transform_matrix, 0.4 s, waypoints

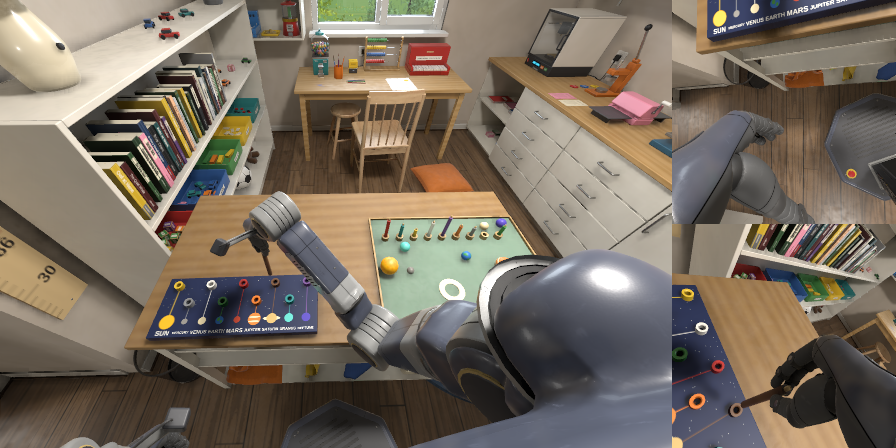R 528 -37 207, 0 1 -100, 98 19 0, 4, tips 15 36 124, 24 56 125, 6 55 126, -10 41 61, -21 40 55. L 187 214 136, -52 -9 -85, -84 -14 53, 96, tips 15 12 123, 21 -106 124, 4 -106 125, -13 -107 122, -28 -104 102. Base. Head -26 48. Camera 103 -35 729, 60 -30 -74, -45 -90 0
right matrix: -0.191 0.982 0.002 0.528 0.982 0.191 0.006 -0.037 0.006 0.003 -1.000 0.207; gripper: 0.004; thumb: 0.015 0.036 0.124; index: 0.024 0.056 0.125; middle: 0.006 0.055 0.126; ring: -0.010 0.041 0.061; little: -0.021 0.040 0.055
left matrix: 0.171 -0.836 -0.521 0.187 -0.985 -0.144 -0.093 0.214 0.002 0.529 -0.848 0.136; gripper: 0.096; thumb: 0.015 0.012 0.123; index: 0.021 -0.106 0.124; middle: 0.004 -0.106 0.125; ring: -0.013 -0.107 0.122; little: -0.028 -0.104 0.102
base: 0.000 0.000 0.000
head: -0.461 0.837

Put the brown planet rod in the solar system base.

right matrix: -0.190 0.981 0.030 0.527 0.981 0.191 -0.027 -0.040 -0.032 0.025 -0.999 0.168; gripper: 0.000; thumb: 0.015 0.041 0.123; index: 0.023 0.053 0.125; middle: 0.006 0.053 0.125; ring: -0.010 0.040 0.062
left matrix: 0.171 -0.836 -0.521 0.187 -0.985 -0.144 -0.093 0.214 0.002 0.529 -0.848 0.135
head: -0.460 0.837
